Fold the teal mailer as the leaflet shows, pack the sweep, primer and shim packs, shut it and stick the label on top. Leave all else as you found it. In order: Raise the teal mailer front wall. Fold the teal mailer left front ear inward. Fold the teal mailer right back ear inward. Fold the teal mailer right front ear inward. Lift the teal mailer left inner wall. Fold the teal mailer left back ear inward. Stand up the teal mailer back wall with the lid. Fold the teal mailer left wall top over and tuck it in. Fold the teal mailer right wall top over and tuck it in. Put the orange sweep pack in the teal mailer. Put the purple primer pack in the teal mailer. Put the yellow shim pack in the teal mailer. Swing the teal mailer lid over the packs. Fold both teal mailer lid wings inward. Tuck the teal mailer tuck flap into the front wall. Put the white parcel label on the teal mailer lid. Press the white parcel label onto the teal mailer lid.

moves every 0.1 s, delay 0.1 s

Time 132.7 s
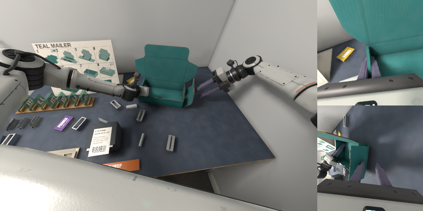C552 R552612358435575513573567487042e599549276 L475624386515558580598502480009e409540309 E512552

R485504503e495502504
R486503503e495498504
R487503502e496499503
R487505502499500499503e495500503
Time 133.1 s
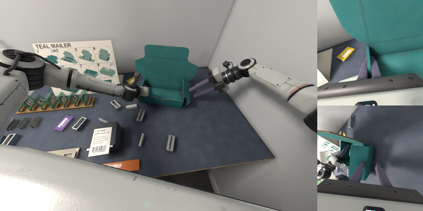C552 R546612359431571514570570487042e597549277 L475624386514558580598502481009e409540309 E512552

R487505502499500497500
R488505502499499494500
R488505502498499492500
R489505502498500492500
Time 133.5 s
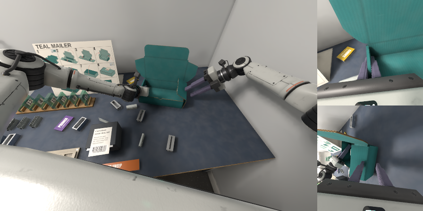C552 R541611360433573513572568487046e596548278 L475624386514558580598502481009e409540309 E512552

R494505501
hold
hold
R489506504500501491503
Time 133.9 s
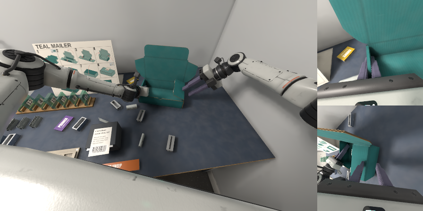C552 R539611361437577513576564486045e594546280 L474624386514558580598502481009e409540309 E512552

R482506507501503485505 L500507500
R483506508504505483500
R490505508507506483500
R497504508509506484500e495474503 Le502507500
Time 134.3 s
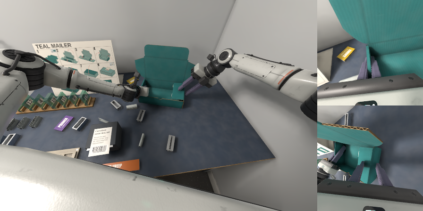C552 R533612363455587519586548484050e591538282 L475624385514558580598502481009e409540309 E512552

R500504508509505484497
R502505508509505484500
R503507508509504484494
R503507508510503485500
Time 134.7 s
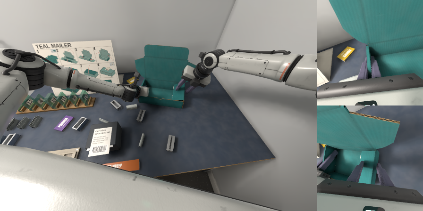C552 R533614366479591535594528483045e586527284 L474624385514558580598502481009e409540309 E512552

R503508508511503486494
R504508508511503486500e482495506
R503508508511502487500e487505505
R502506506507501492500e492505503
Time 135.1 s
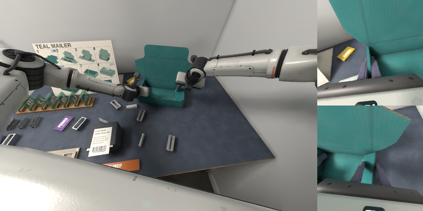C552 R534616369500586550598510483039e579525286 L474624386514558580598502481009e409540309 E512552

Re497502501
hold
hold
R504505504506501496490e501510501
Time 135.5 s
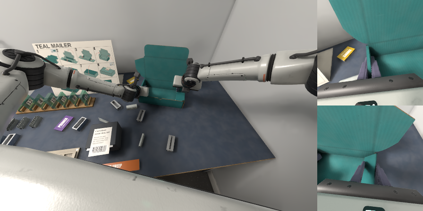C552 R534617370504584554598507482039e578525286 L474624385514558580598502481009e409540309 E512552

R506507507513501492485e499515502
R505507507513501493500
R503505506510500496500
R504504506509500497500e501514501
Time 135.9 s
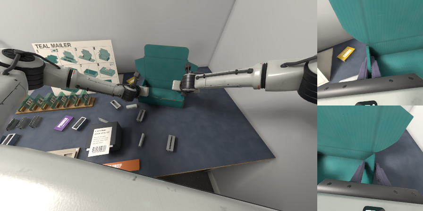C552 R536619372511575565598502482033e578529287 L474624385514558580598502481009e409540309 E512552

R505504507510501497492e505520499 Le502508500
R509505509513501496495e505522498
R510505510515500496500e502522499
R510504508510501498491e501513499
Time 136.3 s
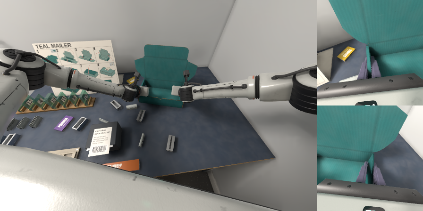C552 R537620374514560579599500483019e580539287 L474624386513558580598502482009e409540309 E512552

R508503504503501499479e500505500
hold
hold
R506501502500502499500
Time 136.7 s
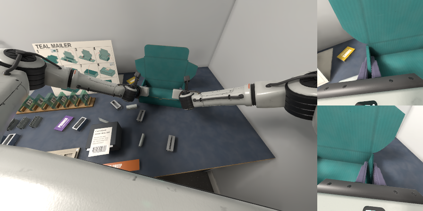C552 R538620375514555582599500483011e580539286 L475624386514558580598502481009e409540309 E512552

hold
hold
hold
R502507502500501500508 L500512499504502502508
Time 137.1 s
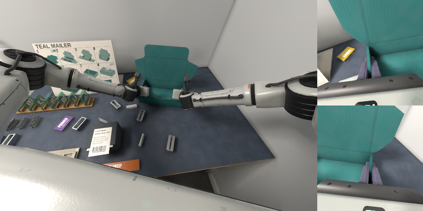C552 R539620375515555582598500483008e580540286 L475624386514558580598502481009e409540309 E512552

R502514502e499515499 L499516499
R502521502e501523497 L499517499
R502525502500501500508e498523498
R502522501e499515498
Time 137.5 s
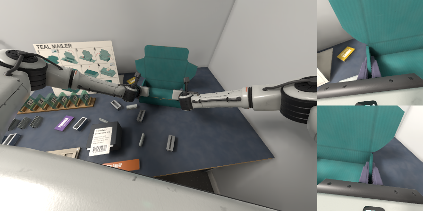C552 R539623376515555582598500482009e581544287 L475624387514558580598503481010e410541310 E512552

L500517499504501501508
hold
hold
hold
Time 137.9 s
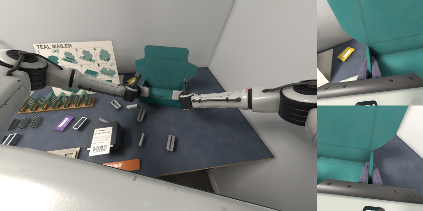C552 R539624376514557581598500482010e581545287 L475624387514558580598504481010e410541310 E512552

R502514503
hold
hold
hold
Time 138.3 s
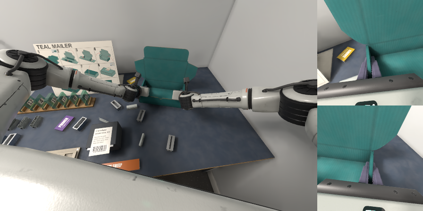C552 R539624376514558580598501482010e581545287 L475624387514558580598504481010e410541310 E512552

hold
R502506502503501499490 L500508501504501501490
R501500501503501499515 L500501503
R501498501 L500499504
hold
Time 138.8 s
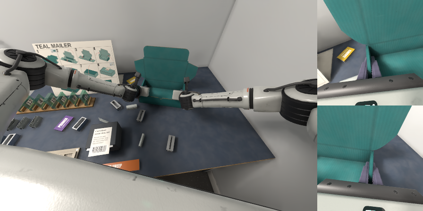C552 R539624374514558580598500482010e581544285 L475624386514558581598504480010e409540308 E512552

R500501501503500499500
hold
hold
R500501500
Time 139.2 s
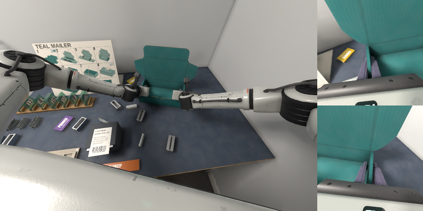C552 R539623375515556582598500482025e581544285 L475623386515557581598503480009e409541308 E512552

R500488497
R499474494e508481499
R498467493e508476499
R498467492e508476499
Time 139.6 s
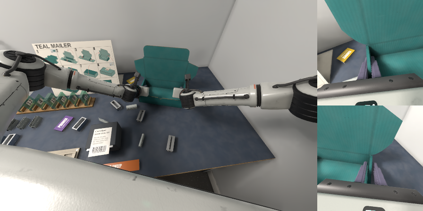C552 R538613372515555582598500482025e584537285 L475623386515557581598503480009e409541308 E512552

R499467492e508478497
R499468491e508478496 L500502500
R502476480e511482494 L510502496502501502500
R504484467e516486491 L521502492502503502500
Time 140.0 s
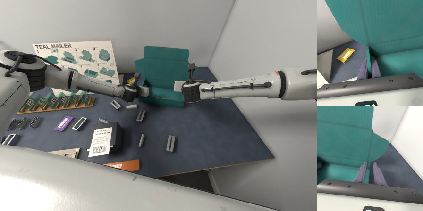C552 R539599366515555582598500482025e589528283 L476623386515557581598503480009e410541308 E512552

R507487460e517488490 L531502488502504502500
R508487458e517488489 L535502486502504502500
R508488459e516490489 L536501487503503502500
R507490462e514492490 L535503485502504503500
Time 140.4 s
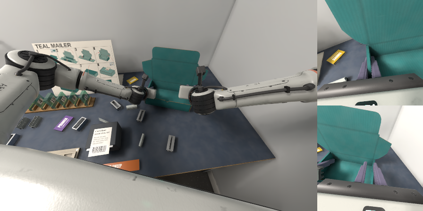C552 R541593348515555582598500482025e597522278 L490623380520557580597502474009e417542311 E512552

R506491468e510493492 L535502485502504503500
R505493476 L533503486502504503500
R503497487 L528502489502503502500
R501500496 L522502492503502502515e520503503
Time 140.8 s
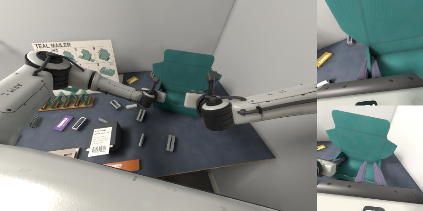C552 R543589337515555582598500482025e601520275 L504623375524557579595503469009e425544313 E512552

L512502496e514501502
hold
hold
L500502500
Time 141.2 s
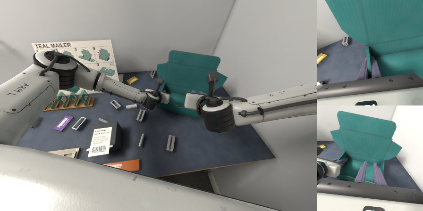C552 R543590337515555582598500482025e601520275 L507623374525557579595503468024e428544313 E512552

hold
hold
hold
L501500498
L500488496
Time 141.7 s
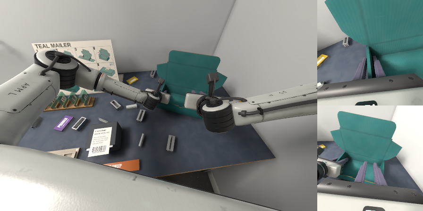C552 R543590337515555582598500482025e601520275 L506623374524556579595505468024e428543313 E512552

L499473494
L498465493e490478500
L497465492e491475500
R500500500 L497466493500500500500
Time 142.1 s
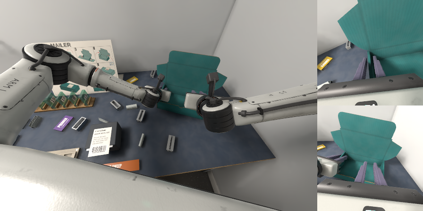C552 R543590337515555582598500482025e601520275 L506612370524555580595505468024e424535313 E512552

L498469494
L499480496
hold
hold
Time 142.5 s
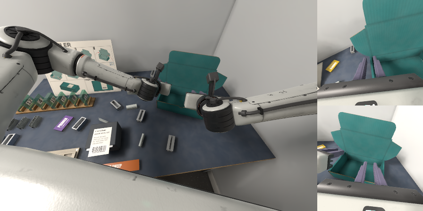C552 R543589337515555582598500482025e601520275 L505600368524556580595505468024e421530312 E512552

hold
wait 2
L500500499
R500500499 L499499498
hold
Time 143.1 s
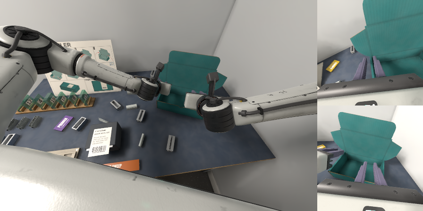C552 R543589337515555582598500482025e600520275 L505601368524556580595505468024e421530312 E512552

L499499500
hold
hold
R493502495493496499537 L487499494494495499540
